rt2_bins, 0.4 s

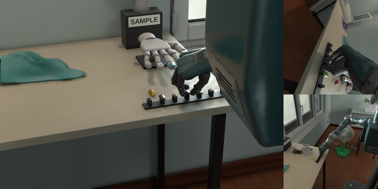R 507 24 35, 48 4 -88, 5 100 7, 6, tips 17 30 125, 21 55 126, 5 46 118, -9 33 67, -20 34 60. Base. Camera -444 301 534, 88 -15 -46, -17 -98 -2

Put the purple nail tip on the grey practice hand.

0 133 131 149 128 134 128 243 129 128 128 129 128 128 128 128 128 128 128 128 128 128 128 128 128 128
